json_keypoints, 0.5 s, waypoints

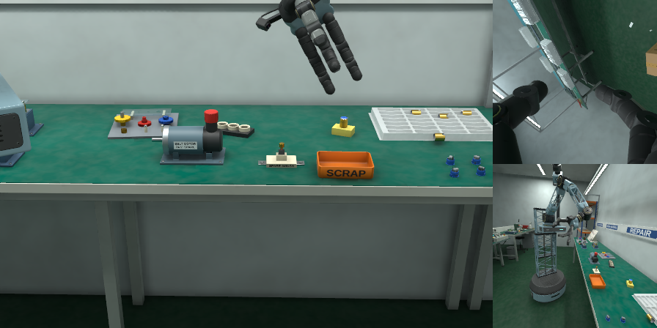R 717 -160 397, -18 -85 -50, 63 29 -72, 62, tips 0 -48 176, 30 124 157, 0 37 178, -30 124 157. Base. Camera 27 -1075 681, 45 79 -41, 87 -49 -1
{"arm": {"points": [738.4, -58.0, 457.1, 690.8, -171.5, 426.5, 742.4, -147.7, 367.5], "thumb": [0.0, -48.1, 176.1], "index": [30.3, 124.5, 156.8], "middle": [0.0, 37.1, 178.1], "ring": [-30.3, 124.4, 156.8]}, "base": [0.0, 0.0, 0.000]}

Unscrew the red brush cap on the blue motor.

{"arm": {"points": [770.4, 60.9, 451.3, 712.7, -21.8, 376.7, 784.1, -26.0, 361.9], "thumb": [0.0, -39.5, 175.9], "index": [30.3, 125.5, 156.8], "middle": [0.0, 36.1, 177.9], "ring": [-30.3, 125.5, 156.8]}, "base": [0.2, 0.0, 0.000]}
